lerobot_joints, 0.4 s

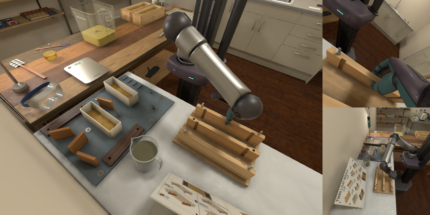R joints -13 59 60 78 -16 85 -114, 326 368 81, 0 0 -100, -100 -4 0, 13, tips 15 32 124, 24 60 125, 6 60 125, -10 43 56, -22 42 51. Torso joints 662. Base. Camera 848 344 625, -55 -35 -76, -59 81 5
{"j1.pos": -12.5, "j2.pos": 58.5, "j3.pos": 59.6, "j4.pos": 78.1, "j5.pos": -15.8, "j6.pos": 85.2, "j7.pos": -114.5, "grip.pos": 14, "thumb_x.pos": 15.0, "thumb_y.pos": 31.6, "thumb_z.pos": 124.1, "index_x.pos": 23.8, "index_y.pos": 59.6, "index_z.pos": 125.2, "middle_x.pos": 6.2, "middle_y.pos": 59.6, "middle_z.pos": 125.1, "ring_x.pos": -10.2, "ring_y.pos": 42.5, "ring_z.pos": 55.6, "little_x.pos": -21.7, "little_y.pos": 41.7, "little_z.pos": 50.9, "t1.pos": 662.1, "forward.pos": 0.0, "left.pos": 0.0, "turn_left.pos": 0.0}

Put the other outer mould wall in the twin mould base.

{"j1.pos": -12.5, "j2.pos": 58.8, "j3.pos": 59.4, "j4.pos": 78.4, "j5.pos": -16.0, "j6.pos": 84.7, "j7.pos": -114.6, "grip.pos": 16, "thumb_x.pos": 14.9, "thumb_y.pos": 29.0, "thumb_z.pos": 124.3, "index_x.pos": 23.8, "index_y.pos": 62.0, "index_z.pos": 125.0, "middle_x.pos": 6.3, "middle_y.pos": 62.0, "middle_z.pos": 124.9, "ring_x.pos": -10.5, "ring_y.pos": 42.1, "ring_z.pos": 56.0, "little_x.pos": -21.3, "little_y.pos": 41.6, "little_z.pos": 50.9, "t1.pos": 662.1, "forward.pos": 0.0, "left.pos": 0.0, "turn_left.pos": 0.0}
